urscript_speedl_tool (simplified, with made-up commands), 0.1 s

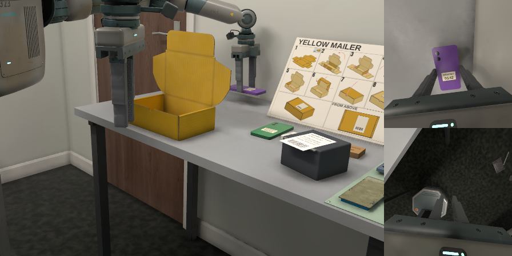R -121 221 726, 0 100 0, -17 0 -99, 26. L 218 340 1563, 6 100 -4, 67 -1 75, 72. Base. Camera 403, 1 31 95, 100 -2 0

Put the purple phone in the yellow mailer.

right: speedl(in_tool([-0.003, 0.001, -0.001, 0.00, 0.00, 0.00]), a=5)
right: rq_move(204)
left: speedl(in_tool([-0.021, -0.179, -0.223, 0.01, 0.01, 0.13]), a=5)
left: rq_move(132)
set_base([0.000, 0.000, 0.00])
